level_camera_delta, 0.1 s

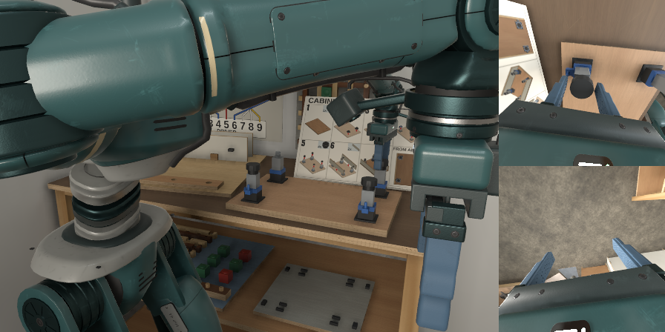R 153 189 322, 0 100 0, 36 0 93, 110. L 379 345 1189, -1 100 0, -55 0 -84, 52. Base. Camera 462, 0 29 96, 100 0 0

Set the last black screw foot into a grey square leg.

R500500500 L499483500
